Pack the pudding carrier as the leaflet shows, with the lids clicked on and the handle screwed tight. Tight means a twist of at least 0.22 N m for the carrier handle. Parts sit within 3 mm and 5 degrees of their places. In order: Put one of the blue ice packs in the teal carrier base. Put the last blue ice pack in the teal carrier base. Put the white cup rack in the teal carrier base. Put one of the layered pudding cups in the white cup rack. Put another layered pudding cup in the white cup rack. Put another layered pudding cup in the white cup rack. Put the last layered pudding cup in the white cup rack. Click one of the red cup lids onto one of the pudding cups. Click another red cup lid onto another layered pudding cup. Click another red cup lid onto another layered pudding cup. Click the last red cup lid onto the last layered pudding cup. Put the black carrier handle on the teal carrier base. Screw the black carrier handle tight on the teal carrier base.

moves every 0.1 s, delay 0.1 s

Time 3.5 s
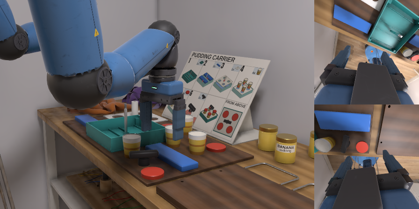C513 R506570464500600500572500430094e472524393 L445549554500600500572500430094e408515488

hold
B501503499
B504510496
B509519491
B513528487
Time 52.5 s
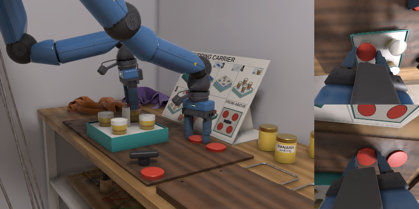C513 R536597534500600500573500431058e480502488 L482574557512599503528500404057e396524544

L499508500
L499508500
L499504500500500500515
L500501500
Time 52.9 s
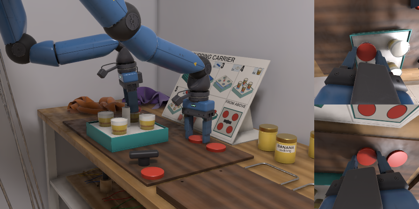C513 R536597534500600500573500431058e480502488 L482577557512599503528500404057e396524544

hold
hold
hold
hold
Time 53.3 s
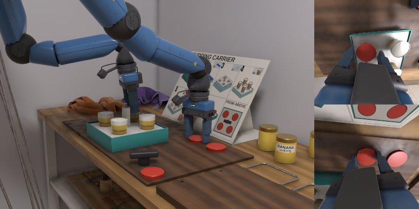C513 R536597534500600500573500431058e480502488 L482578558512599503528500404072e396524544

hold
hold
R499488500 L496491504
R497474501 L490482509
R491462501 L480482519
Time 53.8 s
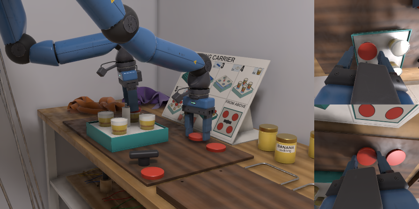C513 R535591534501600500573500431058e477506486 L480574559512599503528500404072e395524544

R483455502 L469486529
R473456504 L463492536
R464461505 L461497538
R456469506 L461499538
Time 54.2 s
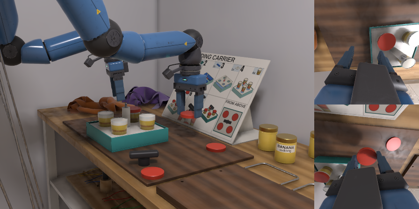C513 R525572536501600500573499431058e466514480 L465570574512599503528499404072e384526544

R451476507 L461500539
R449483508 L462501538
R447488508 L463501536
R446492508 L471500529
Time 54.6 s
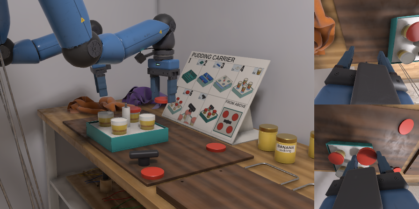C513 R502564539501600500573499431058e454519476 L448570591512599503528499404072e378526542

R445494508500500501500 L480500520
R445497508 L490501510
R446500508
R448504508
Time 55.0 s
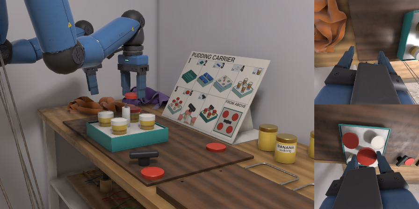C513 R478562542501600500573499431058e444522472 L442570596512599503528499404072e377526542

R451509507 L500499500500500500500
R463515505
R477518503 L500500500
R488516502
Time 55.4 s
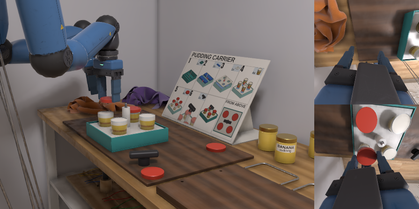C513 R463567544501600500573499431058e440523470 L442570596512599503528499404072e377526542

R496511501
R499506500
hold
hold
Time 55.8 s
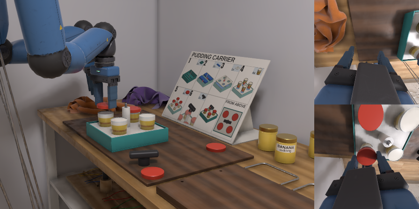C513 R461571545500600500573500431058e439524469 L443570596512599503528499404072e377526542

hold
hold
R500507500
R500514499
R500514499
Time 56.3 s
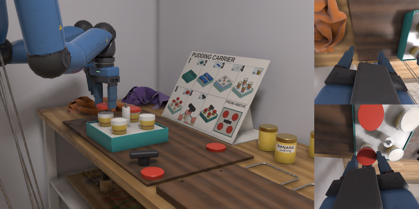C513 R461574545500600500573500431058e439524468 L442570596512599503528499404072e377526542

R500511500
R500508500
R500505500
R500498500
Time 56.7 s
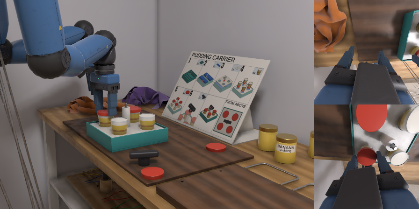C513 R461578545500600500573500431058e438524468 L442570596512599503528500404072e377526542

R500492500
R500491500
R500494500
hold
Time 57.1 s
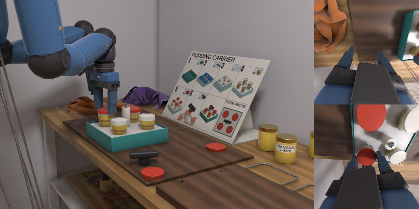C513 R461575545500600500573500431058e438524468 L443570596512599503528499404072e377526542

R500498500
hold
hold
R500504500
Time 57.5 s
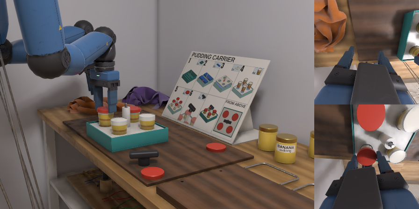C513 R461575545500600500573500431058e439524468 L442570596512599503528499404072e377526542

R500508500
R500507499
R500504499500500500514
R500502500
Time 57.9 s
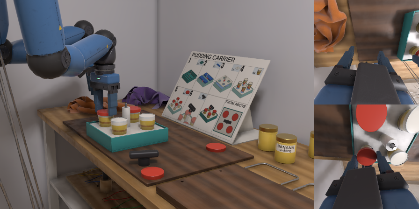C513 R461578545500600500573500431058e438524468 L443570596512599503528499404072e377526542

hold
hold
hold
hold
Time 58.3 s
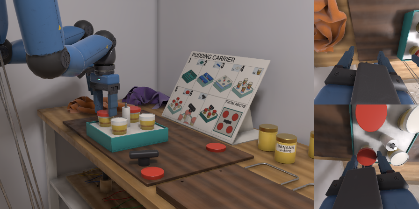C513 R461578545500600500573500431072e438524468 L442570596512599503528500404072e377526542

hold
hold
hold
hold
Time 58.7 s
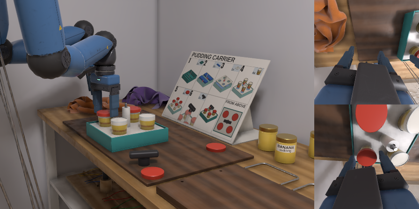C513 R461578545500600500573500431072e439524468 L442570596512599503528499404072e377526542

R500489499
R503477499500500500504
R511468497
R520465493
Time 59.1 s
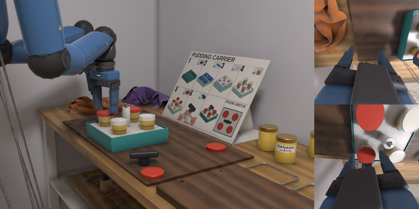C513 R462571544500600500573500431072e439524469 L442570596512599503528499404072e377526542

R531475488
R541487485500500500497
R547495484
R549499483
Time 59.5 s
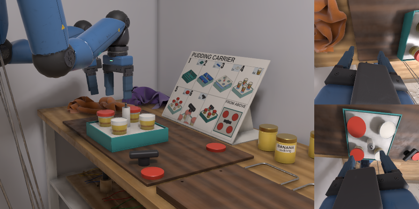C513 R477562539500600501573501431076e444523469 L442570596512599503528499404072e377526542

R549500483
R549501483
R549501483
R548502482
